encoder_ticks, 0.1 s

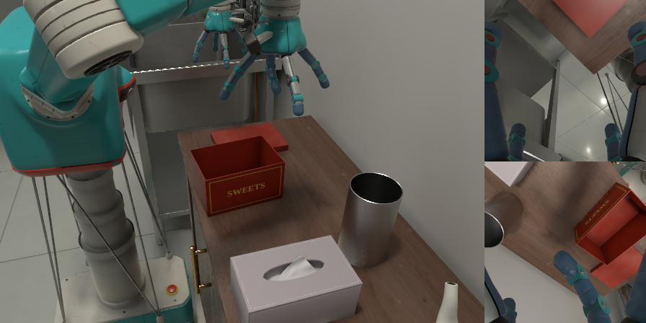R joints 139 89 -117 97 -59 98 118, 402 -414 344, 0 0 -100, 0 100 0, 79, tips 0 -97 106, 88 0 114, 0 -5 110, -88 0 114. L joints 96 38 -60 99 -79 103 -7, 413 73 245, 0 0 -100, 0 -100 0, 126, tips 0 73 123, 73 0 123, 0 -73 123, -73 0 123. Torso joints 393. Camera 191 -977 613, 22 80 -56, 96 -26 0
3626,3065,717,3154,1379,3164,3388,79,0,-97,106,88,0,114,0,-5,110,-88,0,114,3137,2480,1369,3174,1154,3225,1971,126,0,73,123,73,0,123,0,-73,123,-73,0,123,393

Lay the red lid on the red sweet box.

3629,3067,718,3154,1380,3168,3389,68,0,-98,105,89,0,114,0,-17,96,-89,0,114,3137,2480,1369,3174,1154,3225,1971,126,0,73,123,73,0,123,0,-73,123,-73,0,123,393
